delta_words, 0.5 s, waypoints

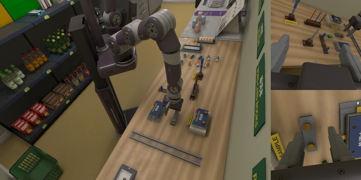R 71 745 516, -10 100 -2, -90 -8 42, 44. L 23 555 1073, 59 29 -75, -68 -33 -66, 94. Base. Camera 813, -12 71 70, 98 17 0

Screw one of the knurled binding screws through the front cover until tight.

R right 13 down 14 near 14 tipaway 2 ccw 1 tipright 5 L right 0 B500500500
